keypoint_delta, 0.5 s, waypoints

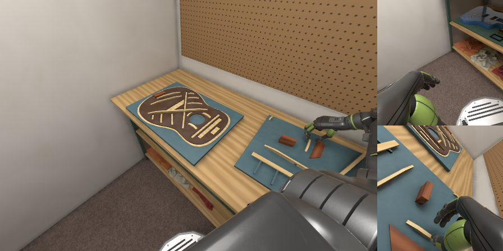R 576 505 417, 7 99 8, -75 0 66, 19, tips 15 30 124, 23 63 125, 6 64 125, -10 40 66, -21 39 59. L -255 659 -76, 37 92 11, 59 -14 -80, 96, tips 15 12 123, 21 -106 124, 4 -106 125, -13 -107 122, -28 -104 102. Base. Head -29 46. Camera 1432, 0 72 70, 100 0 0

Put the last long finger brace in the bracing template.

R498533494498499501505500495t500500500i500500500m500499500r500500499l500500500 L500500500500500500500500500t500500500 B500500500 E501500
